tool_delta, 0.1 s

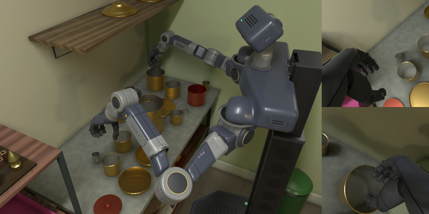R -48 808 1576, 8 99 -6, -79 10 61, 38, tips 15 20 124, 21 73 125, 4 73 126, -12 74 122, -28 76 109. L -209 681 775, 0 100 0, 85 0 -53, 43, tips 15 -18 124, 21 -75 125, 4 -76 125, -12 -76 122, -28 -78 110. Base. Camera 970, -1 58 81, 100 1 0

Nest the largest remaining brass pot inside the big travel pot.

R500500505500500500501t500500500i500500500m500500500r500500500l500500500 L500500500500500500501t500500500i500500500m500500500r500500500l500500500 B500500500
